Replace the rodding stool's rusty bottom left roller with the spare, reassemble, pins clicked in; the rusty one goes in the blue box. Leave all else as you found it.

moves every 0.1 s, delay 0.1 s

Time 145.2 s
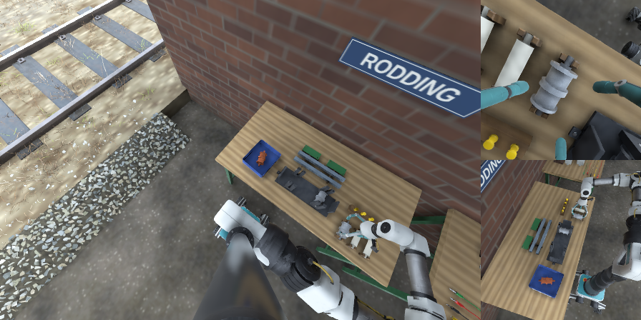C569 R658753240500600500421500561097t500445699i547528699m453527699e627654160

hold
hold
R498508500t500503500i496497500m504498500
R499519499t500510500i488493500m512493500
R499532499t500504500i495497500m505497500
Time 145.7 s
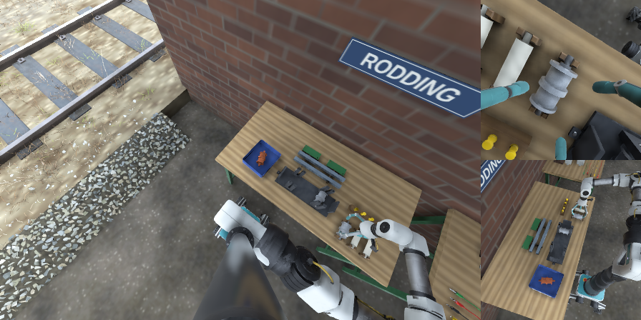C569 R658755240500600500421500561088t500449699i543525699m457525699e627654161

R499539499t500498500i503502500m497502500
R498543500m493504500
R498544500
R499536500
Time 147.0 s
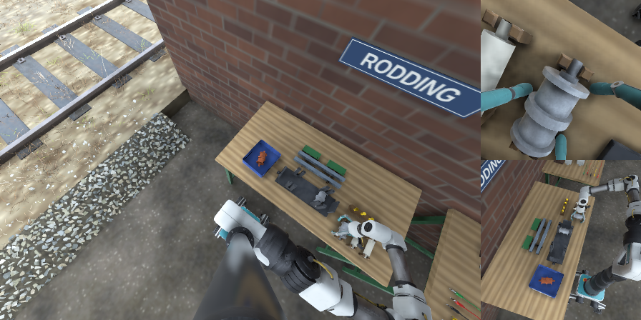C569 R658777239500600500421500561065t500459700i533519699m467519700e630661166

Rt500517500i485491500m516491499
Rt500518499i485491500m515491499
R497498502t500519498i485491499m515490498
Rt500523496i485489498m514488498
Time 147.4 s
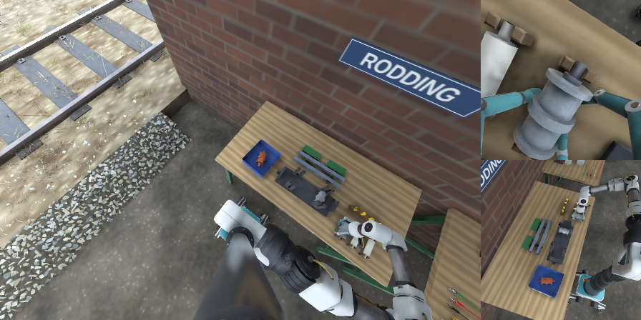C569 R658777239500600500421500561033t500466701i514511699m487511699e629661166

Rt500525494i486486496m513486497
Rt500525494i487483495m512484496
Rt500525494i487480494m511481495
Ri488480493
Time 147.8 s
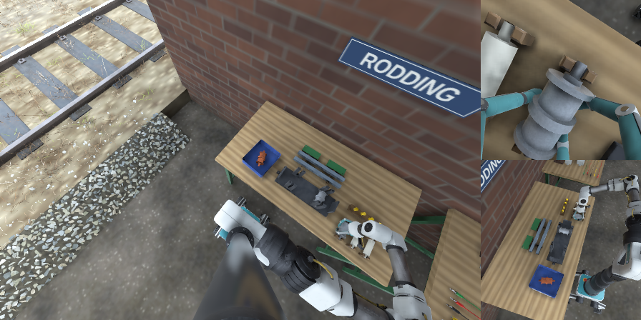C569 R658777239500600500421500561024t500466701i508508699m492508699e629662166

hold
hold
R497485502
R496472503
R494456506
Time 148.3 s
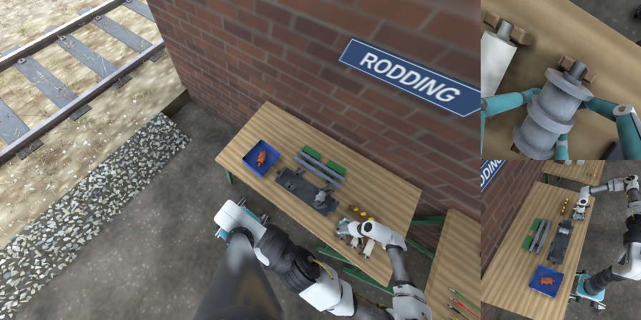C569 R657776239499600500421500561024t500465701i508507699m492506700e628661165

R489446512500500499500
R480445521
R471444532
R464448539
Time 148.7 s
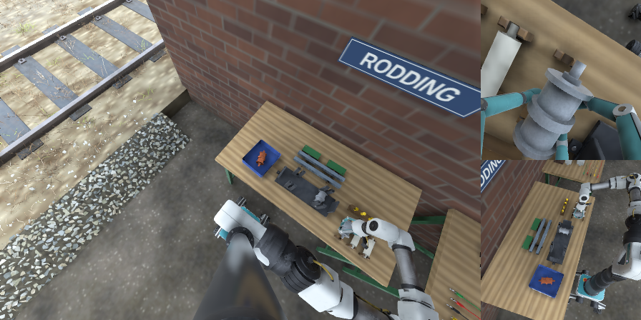C569 R654761244500600500421500561024t500466701i508507699m492506700e628658164

R461451543
R459456543e513509525
R459460545e515509531
R457466547
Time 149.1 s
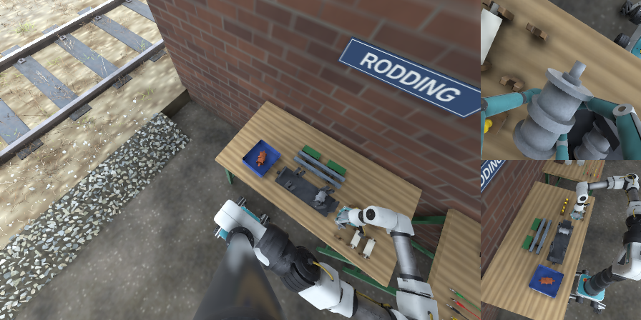C569 R642747258500600500421500561024t500466701i508507699m492506700e632661172

R455472549
R453480550
R453487551
R452492552
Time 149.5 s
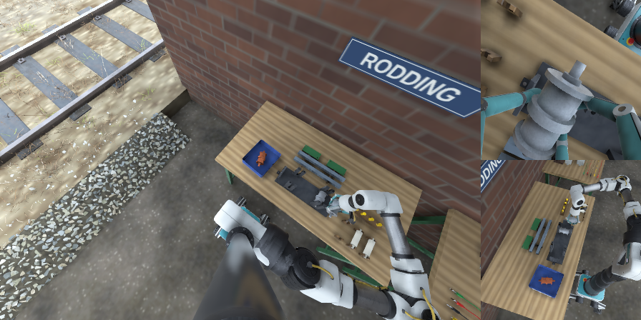C569 R626739276500600500421500561024t500466701i508507699m492506700e638667188

R452495552
R451497552e505517563
R452497552e501516565
R452497552e498514564
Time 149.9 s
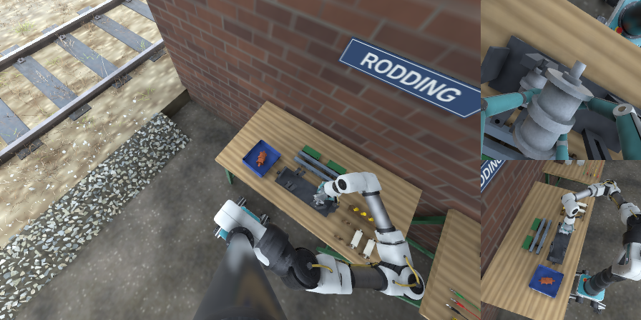C569 R612739291500600500421500561024t500466701i508507699m492506700e641674210

R452498551e494513564
R453502549e489514563
R456505546e487512557
R464510537e487512544
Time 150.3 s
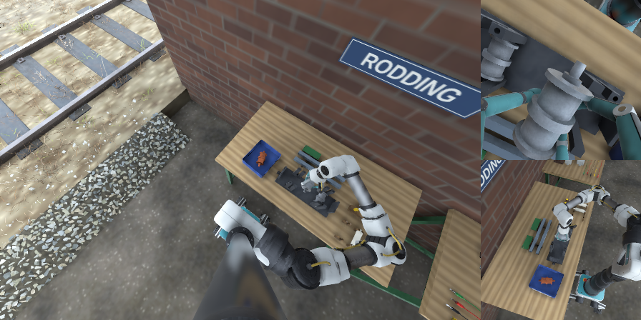C569 R597740307500600500421500561024t500466701i508507699m492506700e638679232

R475512525e490510528
R486509513e494506514
R493503505e498503504
Re500500500
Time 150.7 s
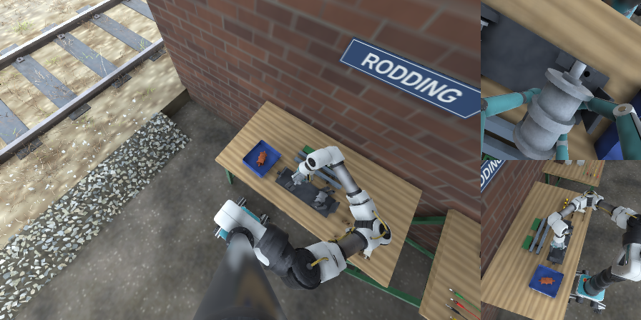C569 R590745315500600500421500561024t500466701i508507699m492506700e635681240

hold
hold
R498503499
R499509499
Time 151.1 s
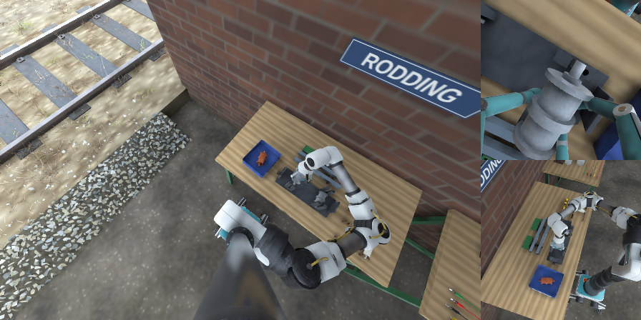C569 R590746316500600500421500561024t500466701i508507699m492506700e635682240

R499513498500500499500
R499512499
R498511499
R498512500
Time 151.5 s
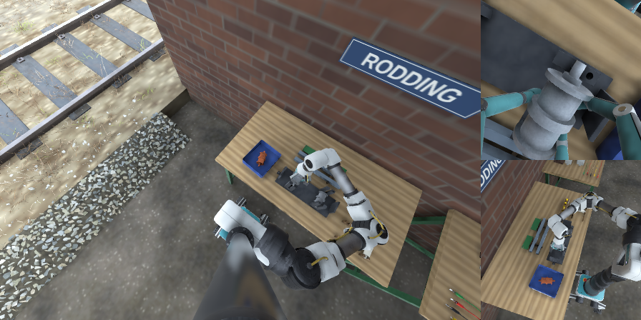C569 R590751316500600500421500561024t500466701i508507699m492506700e634684239

R498522500
R498534500
R498543499
R498543499
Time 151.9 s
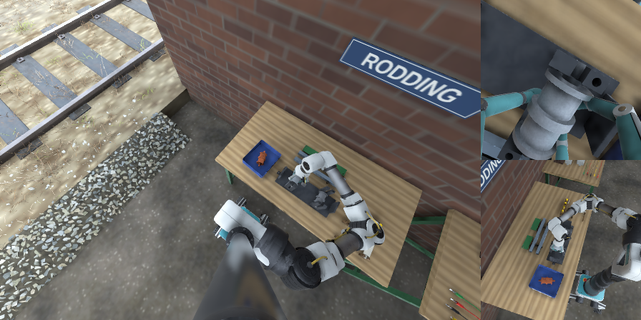C569 R590763316500600500421500561024t500466701i508507699m492506700e633689238

R498534499
R498522500
R498509500
hold
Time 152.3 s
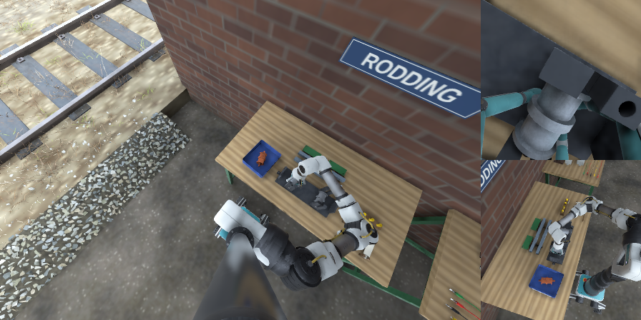C569 R590773316500600500421500561024t500466701i508507699m492506700e631693237

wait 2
R499499500t500506499i494491496m505492497
Rt500499500i500500501m500500501
Ri501501500m499501500
Rt500500499i502501500m498501500
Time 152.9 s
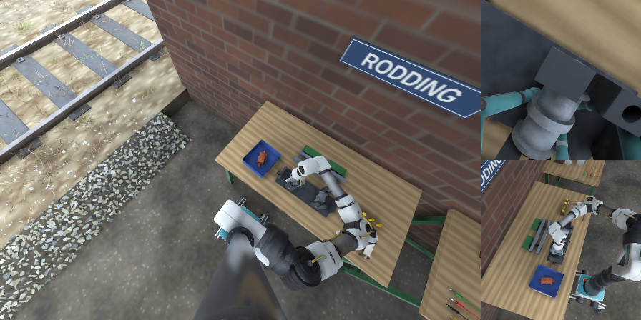C569 R590773316500600500421500561026t500463701i508507700m492507701e631694237

R499499499t500500499i502501499m497501499
Rt500498500i503500500m497501500
Rt500494500i513505500m487505500
Rt500489499i525511500m475511499
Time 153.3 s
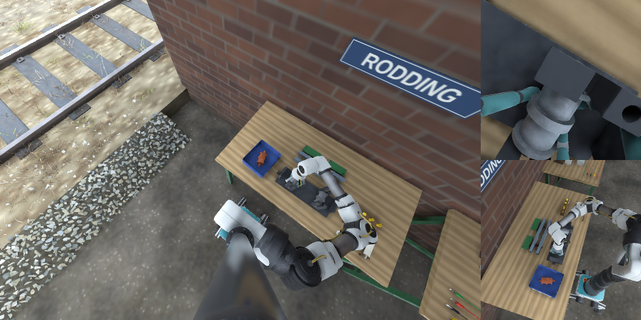C569 R590773316500600500421500561035t500460701i512510700m488510700e632694237

Rt500487498i532515498m471513498
Rt500486499i525512499m478511499
Rt500486500i515508500m486508500
Rt500488500i507505501m491506501
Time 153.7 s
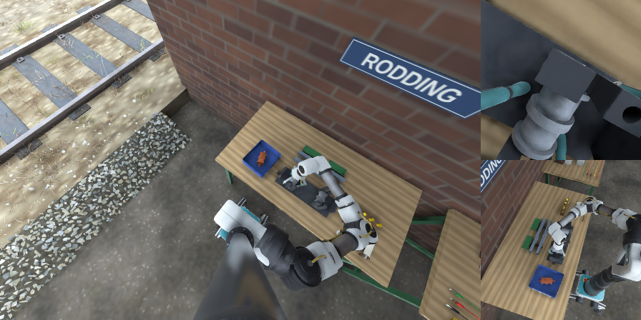C569 R590773316500600500421500561092t500442700i545525699m458524699e632693237

Rt500494500i503502501
Rt500500499
Rt500503500
Rt500504500
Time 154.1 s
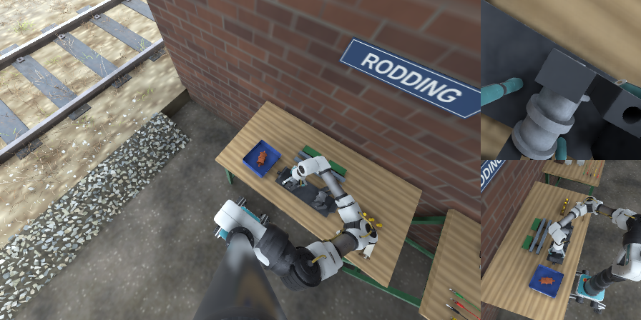C569 R590773316500600500421500561102t500438699i548527700m453527700e632693237

Rt500504500
Rt500505500
Rt500505500
hold
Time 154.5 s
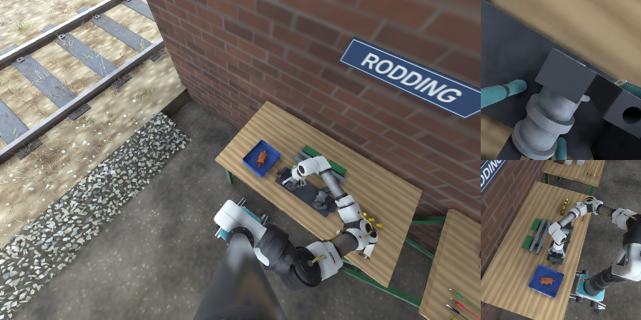C569 R590773316500600500421500561098t500444699i548527700m453527700e632693237

R499492500e503494499
R499480500e505489500
R499466500e507484500
R498454500e508481501
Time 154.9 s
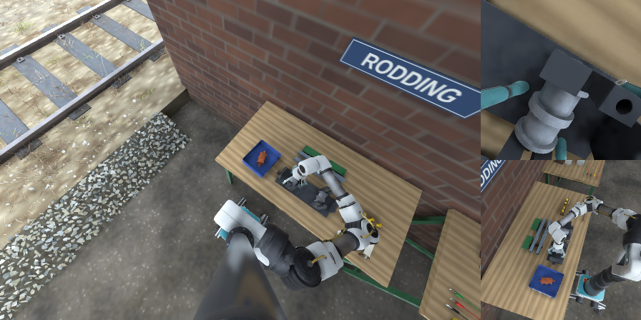C569 R591769316500600500421500561097t500445699i548527700m453527700e633691238

R498446500e508478503
R498442500
R498443500500497500500
R499446500500493500500
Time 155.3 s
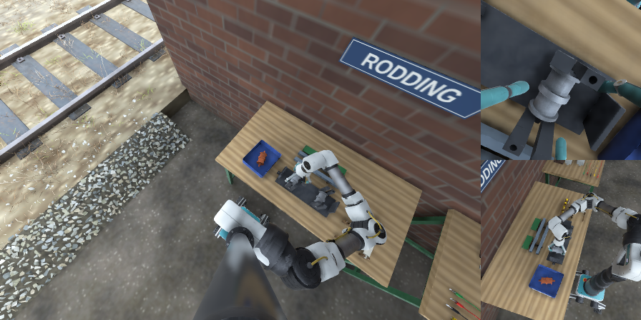C569 R590751316500600501421500561097t500445699i548527700m453527700e635683239

R505457502499487500500
R513470507499482500500
R522483511499478500500
R528491514500476500500
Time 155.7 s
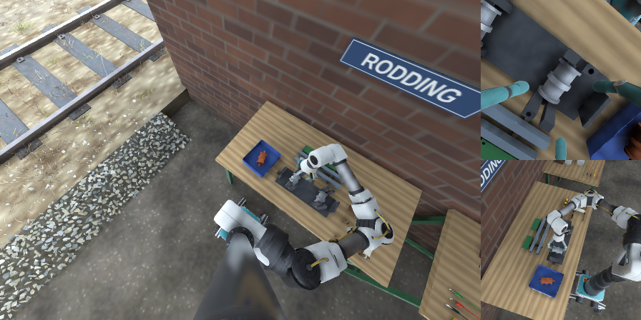C569 R594739318500600500411500545097t500445699i548527700m453527700e637677241

R532496515500476500500
R534498516500476500500
R535500517500476500500
R535501517500475499500
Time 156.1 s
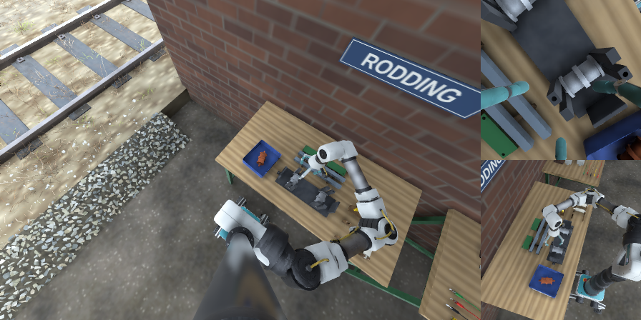C569 R605738323499600500402499519097t500445699i548527700m453527700e637675241

R535502516501475499500
R534504516501475499500
R533506516501475500500
R532510516500475500500
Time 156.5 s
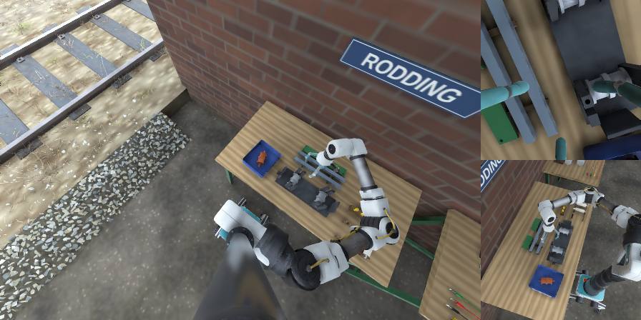C569 R617740329499600500400499490097t500445699i548527700m453527700e637673242

R530513515500475499500
R529516514500475499500
R528519513501475499500
R528522513501475499500
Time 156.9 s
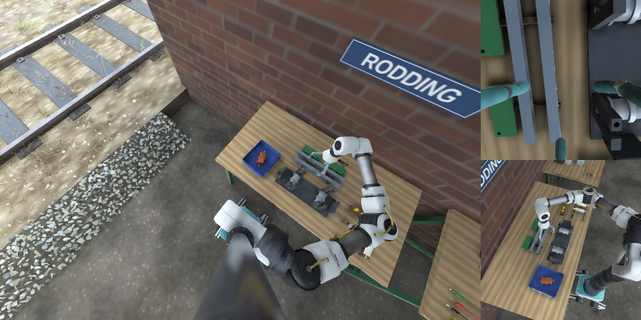C569 R628745333499600500407499462097t500445699i548527700m453527700e636674245

R527524513501475499500
R526525513500475499500
R525525512500476500500
R524525512500476500500
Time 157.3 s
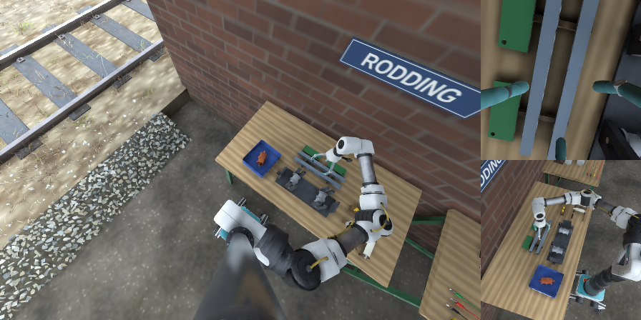C569 R638755338499600499424499435097t500445699i548527700m453527700e634676249

R522522510501479500500
R518517508501483499500
R512511505501488499500
hold
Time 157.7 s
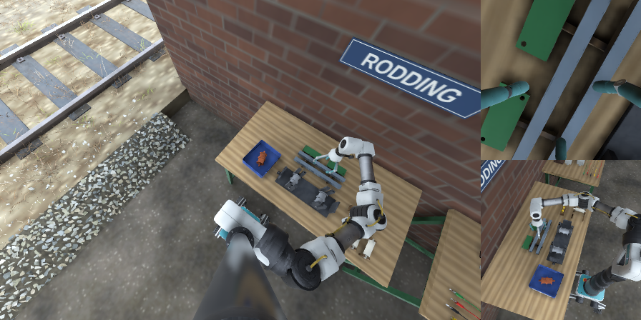C569 R644761341499600500438499422097t500445699i548527700m453527700e631677253

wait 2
R498499500
hold
Rt500503500i498499500m502499500
R498499500t500509500i493496500m507496500
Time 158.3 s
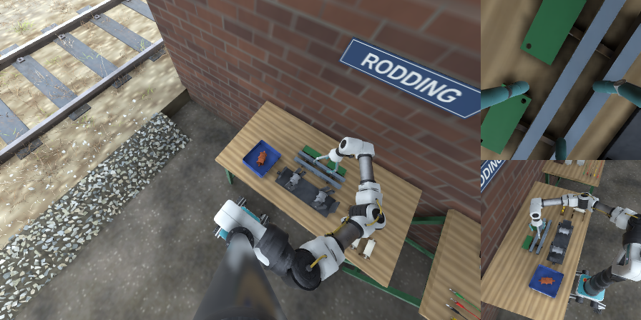C569 R645761341500600500439500421096t500446699i547527700m453527700e631678253

R499500500t500512500i490494500m510494500
R499501500t500512500i490494500m510494500
R499501500t500512500i489494500m510494500
R498501500t500512500i489494500m511494500
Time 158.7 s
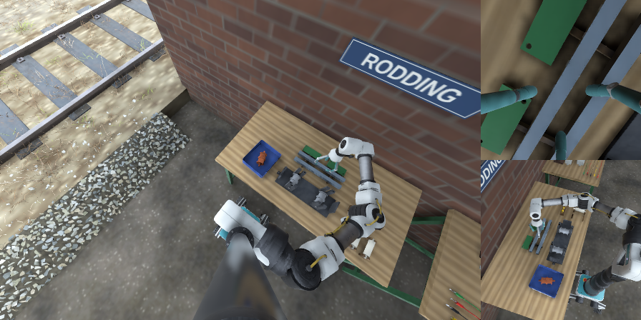C569 R645762341500600500439500421064t500463699i534519700m466520700e631678253

R498501499t500505499i494497499m507496499
R499501499t500522494i472484491m528484491
R499501499t500502500i497498500m502498500
R499501500t500515497i482489495m518489495
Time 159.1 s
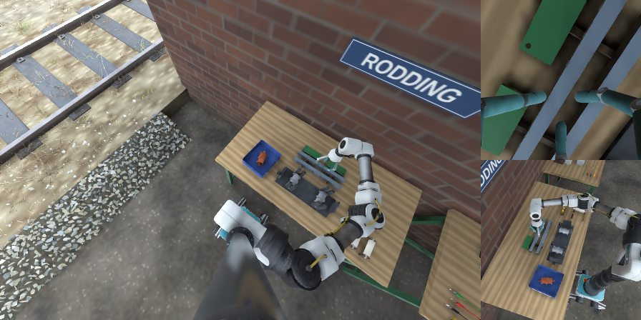C569 R645763341500600500439500421030t500476697i517510697m482510697e631678253

R499501500t500490503i512507504m488507504
R499501500m492505502
R499501500t500490503
R498501500
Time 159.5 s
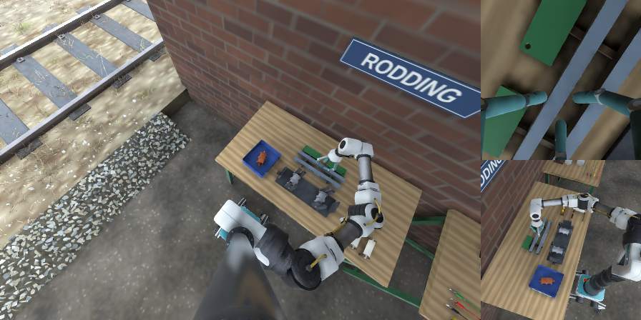C569 R645764341500600500439500421047t500470699i526515699m474515699e631679253

R498502500
R498505499
R499509499
R499516499
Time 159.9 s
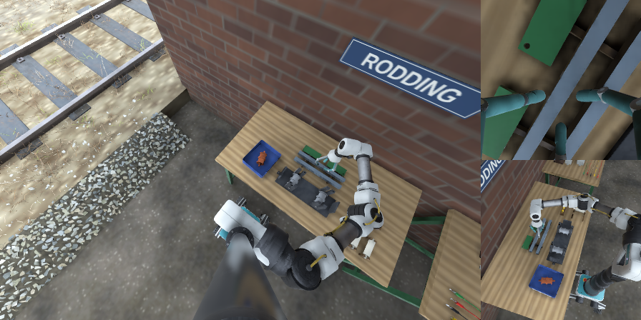C569 R645766341500600500439500421048t500470700i526515699m474515699e630679254

R499521500
R499520501
R500516502
hold
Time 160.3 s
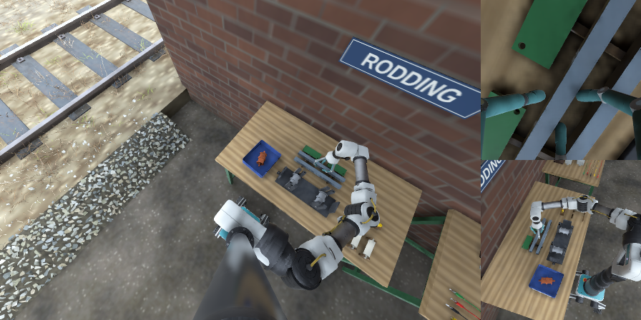C569 R645772342500600500439500421048t500470700i526515699m474515699e629682255

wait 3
Ri501500501
hold
hold
R500499499
Ri499499500
hold
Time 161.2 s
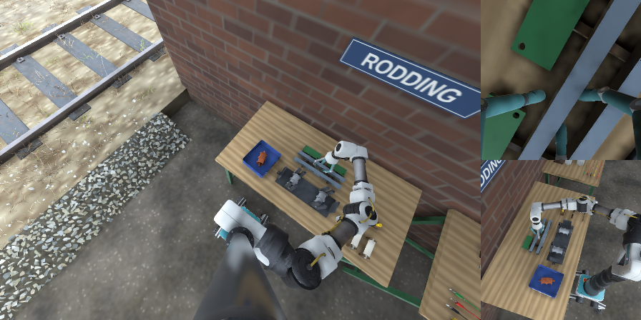C569 R646773342500600500439500421049t500470700i527516700m473516699e628683255

R499498500m500499501
hold
hold
Rt500518500i500499499m500499500
Rt500519500
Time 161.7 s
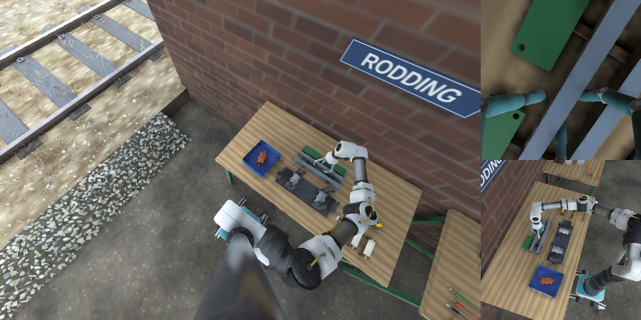C569 R646773342500600500439500421043t500479700i527516700m473516700e628683255

Rt500520499
Rt500523496
Rt500523495
Rt500520495i499495500m500494499
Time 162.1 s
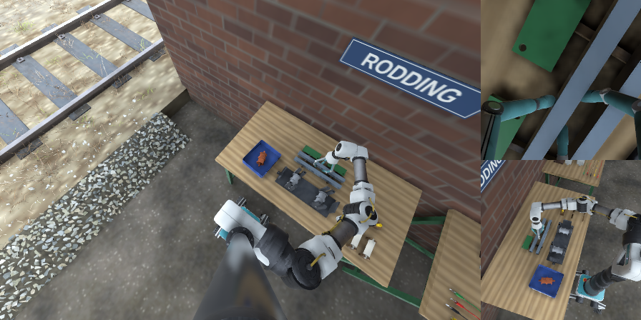C569 R646773342500600500439500421041t500488701i527521699m473521701e628683255

Rt500516495i499491499m501490499
hold
hold
hold
R498488500
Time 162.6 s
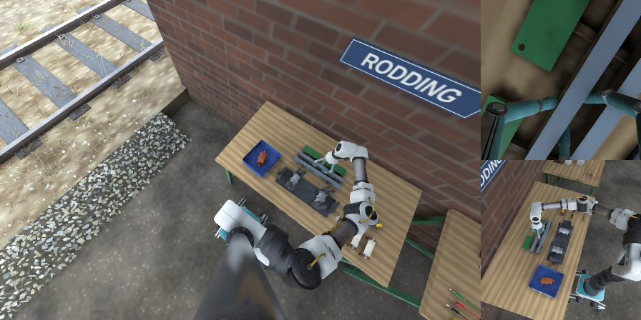C569 R646773342500600500439500421041t500489701i527522700m473522700e629683255

R497476498
R491460491
R483450481
R475447469
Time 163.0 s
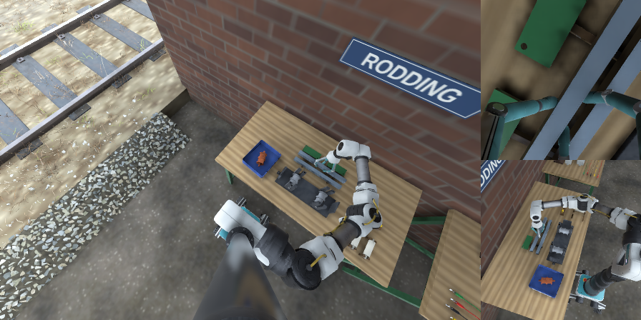C569 R643764339500600500439500421041t500489702i527522700m473521700e632679250

R470449462
R467452458
R465454457
R464457455
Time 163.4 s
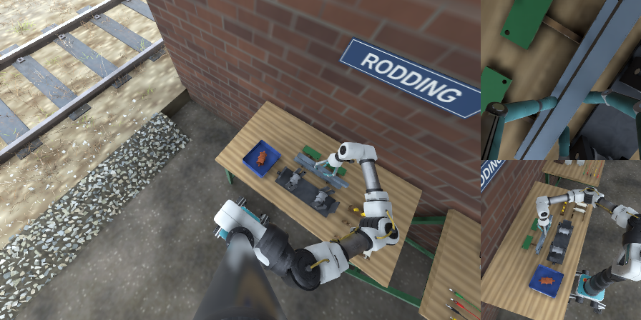C569 R633748326500600501439501421041t500489702i527522700m473521700e638673237

R463461454
R460473451
R459486450
R460504451
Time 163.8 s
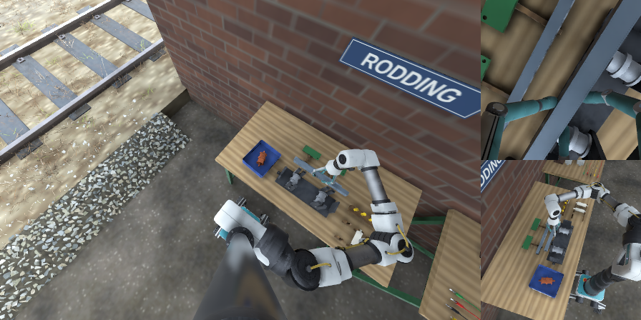C569 R621739311501600501439501421041t500489702i527522700m473521700e641670224

R463516455
R470521464
R478519473
R487511485
